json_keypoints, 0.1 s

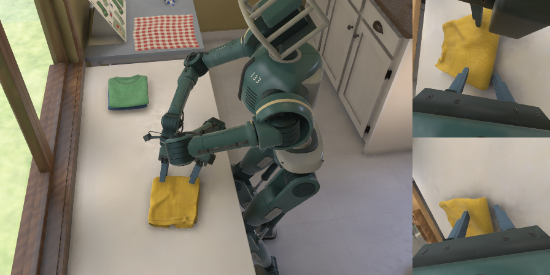R 435 117 792, 16 54 -82, -3 -83 -56, 56. L 325 126 793, 40 51 -76, -3 -82 -57, 55. Base. Camera 273 1126 2053, 0 -69 -72, -100 0 0
{"right": {"points": [415.9, 51.4, 891.1, 436.1, 148.1, 813.3, 434.0, 85.3, 771.3]}, "left": {"points": [277.7, 64.3, 884.8, 324.1, 95.2, 772.1, 326.3, 156.6, 814.8]}, "base": [0.0, 0.0, 0.000]}

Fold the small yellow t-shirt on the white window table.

{"right": {"points": [415.7, 59.3, 887.4, 436.0, 156.8, 810.5, 434.0, 94.5, 768.0]}, "left": {"points": [278.8, 72.1, 882.7, 325.1, 103.2, 770.1, 327.3, 164.6, 812.8]}, "base": [0.0, 0.1, 0.000]}
